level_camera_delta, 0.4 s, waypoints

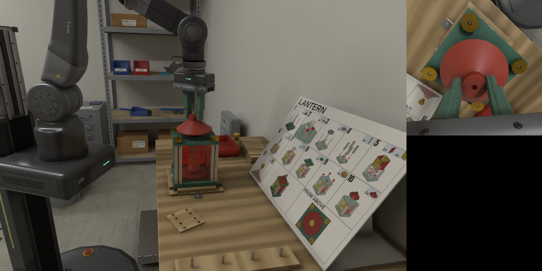R -21 188 733, 3 100 4, -82 0 57, 31. Base. Camera 406, 1 32 95, 100 -3 0

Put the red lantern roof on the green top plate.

R501518501496500503491 B500500500
